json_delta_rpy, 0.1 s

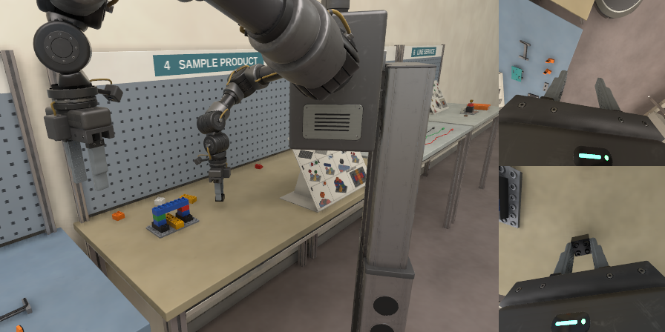R 449 -260 52, 0 0 -100, 8 -100 0, 31. L 440 420 380, 0 0 -100, -93 36 0, 54. Base. Camera 53 870 575, 22 -92 -32, -97 -23 -3

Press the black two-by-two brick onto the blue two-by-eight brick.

{"right": {"grip": 0.00}}
